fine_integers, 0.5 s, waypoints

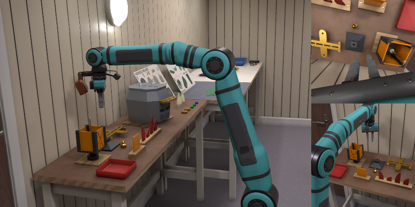R 773 133 229, 1 0 -100, -60 80 -1, 20. Camera -377 1415 641, 54 -81 -24, -84 -54 -4
77340,13340,22881,-9862,29780,-97,2003

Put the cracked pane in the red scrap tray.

70580,23364,21395,-24185,20095,46,2003
